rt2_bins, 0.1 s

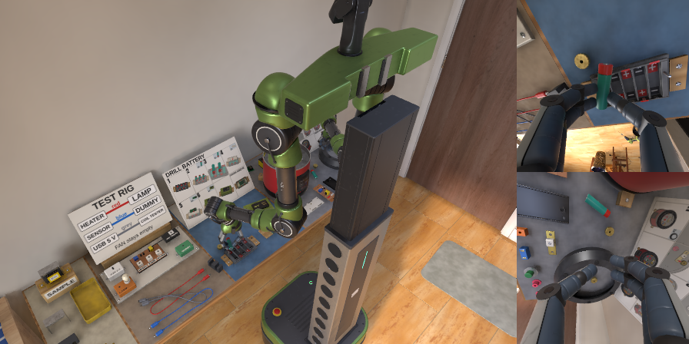R 395 -444 162, 24 -12 -96, 94 29 20, 17, tips 0 -17 144, 12 18 145, -12 18 145. L 304 284 63, -4 15 -99, -40 -91 -13, 12, tips 0 14 144, 12 -15 146, -12 -15 146. Base. Camera -552 834 1409, 57 -48 -67, -66 -75 -2

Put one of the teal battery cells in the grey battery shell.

0 128 128 128 128 128 128 203 128 128 128 128 128 128 128 128 128 123 129 125 129 128 141 255 128 128 128 128 128 128 128 128 128 128 128 128
